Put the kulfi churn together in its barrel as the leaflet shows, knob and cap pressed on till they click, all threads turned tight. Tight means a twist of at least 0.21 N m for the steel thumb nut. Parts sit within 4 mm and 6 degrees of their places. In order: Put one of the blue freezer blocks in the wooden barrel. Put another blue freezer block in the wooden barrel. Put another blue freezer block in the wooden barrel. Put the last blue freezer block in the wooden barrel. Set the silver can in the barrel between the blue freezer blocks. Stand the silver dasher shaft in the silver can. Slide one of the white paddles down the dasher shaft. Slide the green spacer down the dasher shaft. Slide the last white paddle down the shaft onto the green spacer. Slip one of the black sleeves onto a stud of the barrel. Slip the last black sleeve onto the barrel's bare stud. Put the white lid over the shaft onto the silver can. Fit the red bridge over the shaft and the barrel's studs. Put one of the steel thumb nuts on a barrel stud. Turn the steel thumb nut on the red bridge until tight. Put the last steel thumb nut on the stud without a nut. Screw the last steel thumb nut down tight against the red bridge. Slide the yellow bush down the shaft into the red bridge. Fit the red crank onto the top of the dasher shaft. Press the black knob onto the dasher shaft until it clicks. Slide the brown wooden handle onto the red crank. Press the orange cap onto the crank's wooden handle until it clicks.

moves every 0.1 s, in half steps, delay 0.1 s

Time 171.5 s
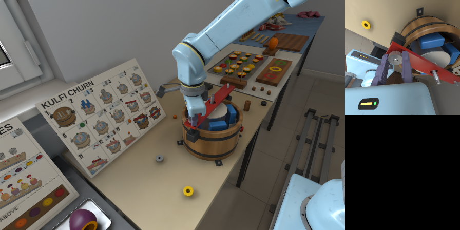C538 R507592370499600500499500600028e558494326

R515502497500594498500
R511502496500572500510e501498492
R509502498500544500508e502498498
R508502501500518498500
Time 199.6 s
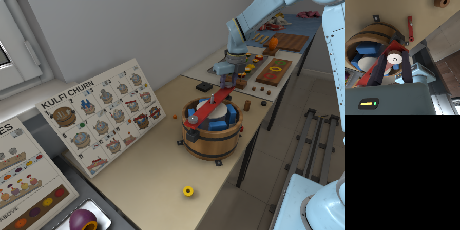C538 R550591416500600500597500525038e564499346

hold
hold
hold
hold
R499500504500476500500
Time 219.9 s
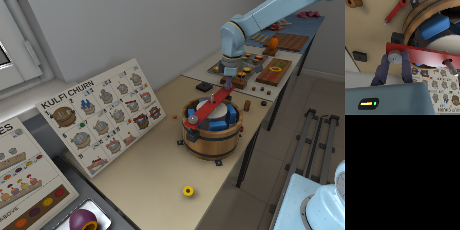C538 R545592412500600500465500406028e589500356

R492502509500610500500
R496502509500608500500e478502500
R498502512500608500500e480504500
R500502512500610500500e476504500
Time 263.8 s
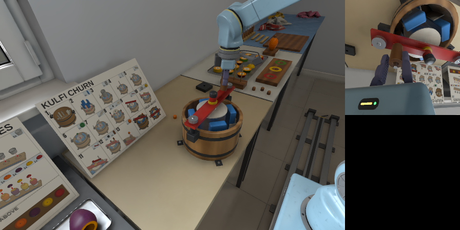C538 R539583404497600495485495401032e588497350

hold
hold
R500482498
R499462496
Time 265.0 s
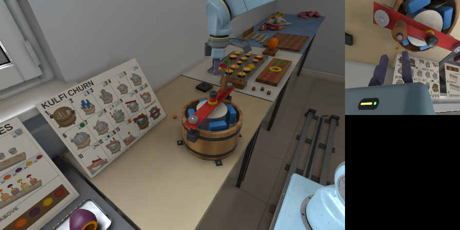C538 R529576411497600495493495400032e583501356

R437578541502478500500e460562570
R437580541504478501500e459566566
R438580535504478501500
R440584529504478501500
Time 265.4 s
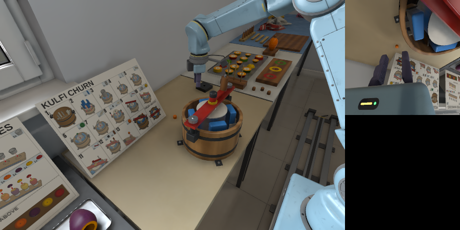C538 R515593420499600496510496401032e573514371

R440588525504478501500
R441588522504478501500
R444584514504478501500
R451578509502482500500
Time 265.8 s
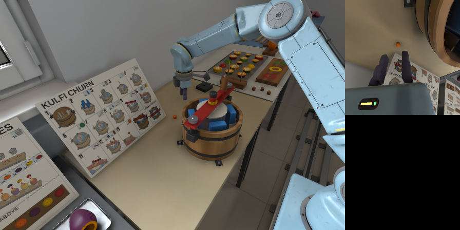C538 R502612425500600498526499404032e562529380

R464556506502488500500
R477538504502492500500
R489516502
R496506499
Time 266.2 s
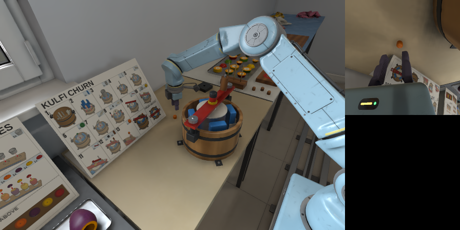C538 R494625427500600499536500407032e554539384

hold
hold
hold
R499520496
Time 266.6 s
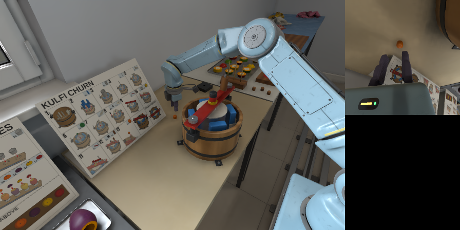C538 R493626427500600500536500407032e553540384

R495542493
R495550493
R497546495
R500534502
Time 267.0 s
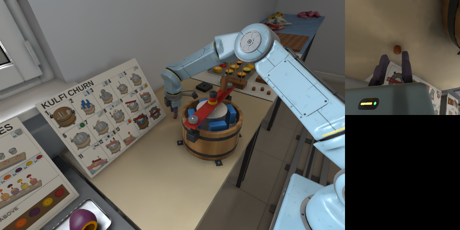C538 R493634425500600500537500407032e552543385

R499524506
R499510504
hold
hold
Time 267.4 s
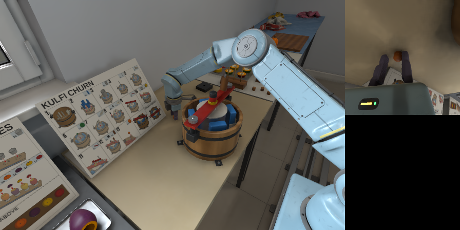C538 R492638426500600500536500407032e551547386

R500500500500500500468
hold
hold
hold
hold
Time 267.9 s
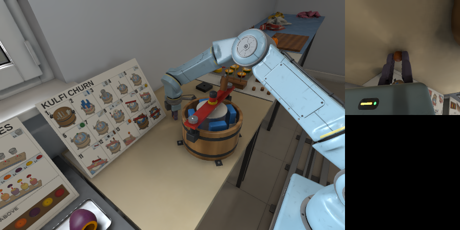C538 R492638426500600500536500407017e551547386

hold
hold
hold
R504478499
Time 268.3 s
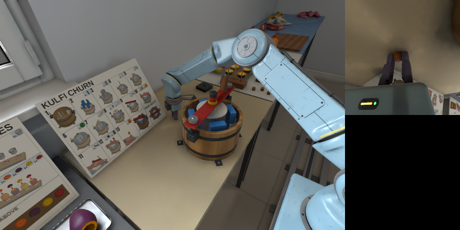C538 R492638426500600500536500407017e551547386

R511454498e521472496
R527426497
R542414494
R549404489498500502500
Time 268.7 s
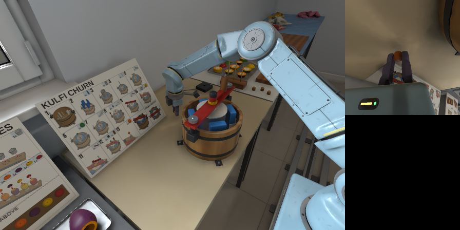C538 R495629426500600500537500407017e555540385

R552404485
R554406484498500502500
R555406480498500502500
R555408480
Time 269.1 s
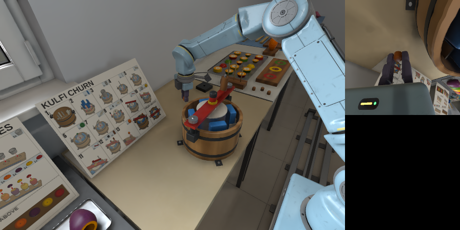C538 R506609423498600499536500407017e567524379

R555410480
R557412478498500502500
R560412475e554450453
R565416469496500501500e553450447
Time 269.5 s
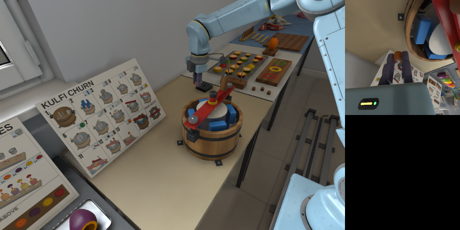C538 R518589418497600498536499407017e578511368

R565424465e546452439
R566434463
R564446461
R549466466498500500500
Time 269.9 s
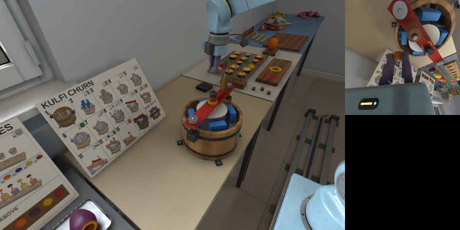C538 R533572411496600497536498407017e588500355

R533482476
R516494489
hold
hold
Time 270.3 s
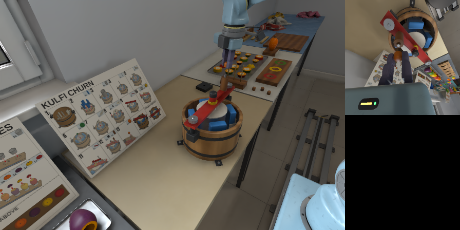C538 R541567406496600496536498407017e592495346

hold
hold
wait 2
R500512500500500502500
R500524500
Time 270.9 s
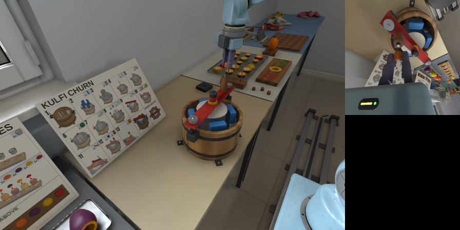C538 R541567406496600496536498407017e592495346

R500526500
R500520500
R500514500
R500514500
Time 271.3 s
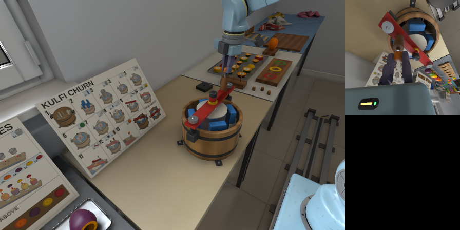C538 R541572406496600496536498407017e592496348

R498512500
R498510500
R500510500
R500508500
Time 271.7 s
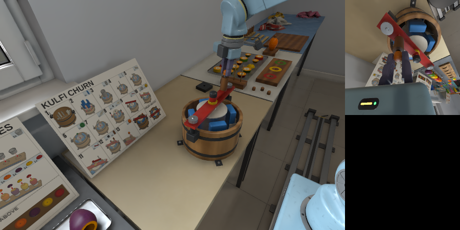C538 R540574406496600496536498407017e592496349

hold
hold
hold
R500506500
R500510498
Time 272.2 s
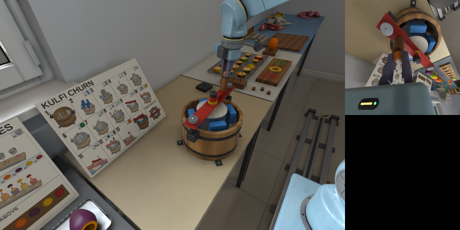C538 R540575406496600496536498407017e592496349

R500512498
R500510500
R498512500
R498514500
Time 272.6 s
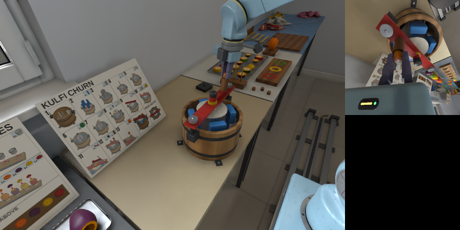C538 R541577406496600496536498407017e592497350

R498514498
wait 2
R498504498
R498496498
R500488500
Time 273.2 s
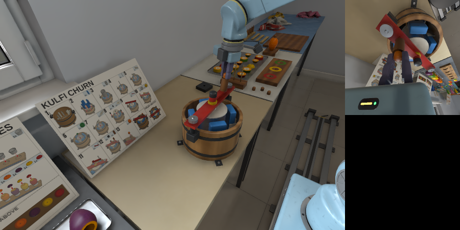C538 R541577406496600496536498407017e592497349

R500484500
R502488500
R500494500
hold
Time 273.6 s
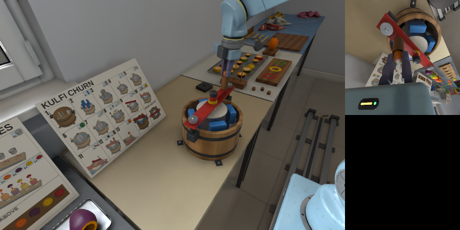C538 R541575405496600496536498407017e592496348

hold
hold
R500504500
R500508500500500502510
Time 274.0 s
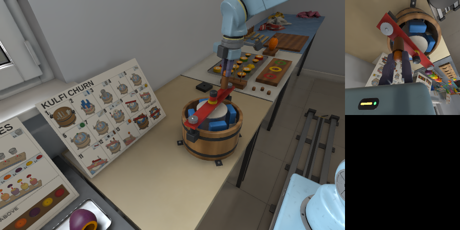C538 R540575405496600496536498407017e592496348

R500506500500500502508
hold
hold
hold
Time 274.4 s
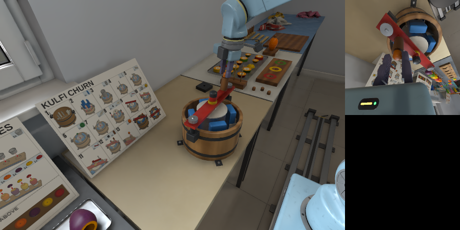C538 R540576405495600496536498407025e592496349

hold
R500482498
R503462494500500500540
R507446487500500500540
R512436480500500500540
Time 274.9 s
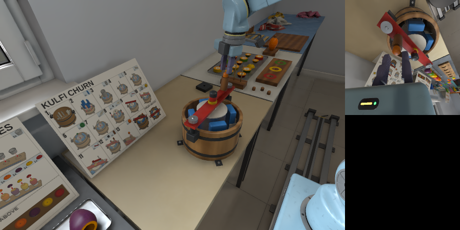C538 R541570405495600496536498407030e592495347

R521434463500500498536
R527438452
R522454459
R515470472
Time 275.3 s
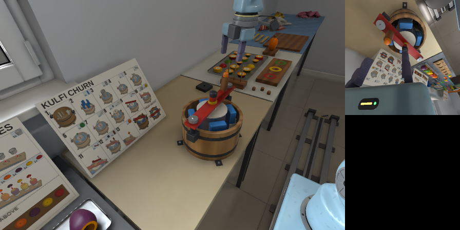C538 R546556396495600497536499407072e592490333

R508486487
hold
hold
hold
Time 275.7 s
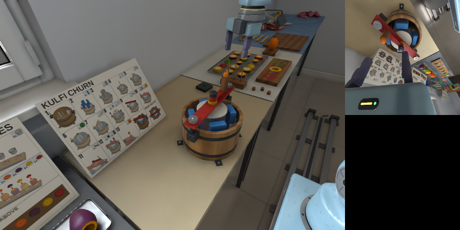C538 R547554394496600497536498407072e592488327

hold
hold
hold
hold
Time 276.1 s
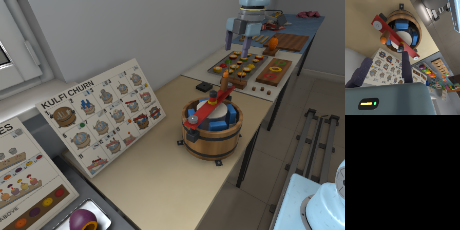C538 R547554394496600496536498407072e592488328

hold
hold
hold
hold
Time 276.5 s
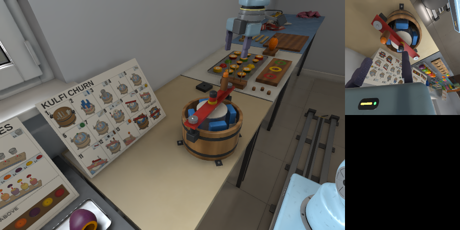C538 R547554394496600496536498407072e592488328

done
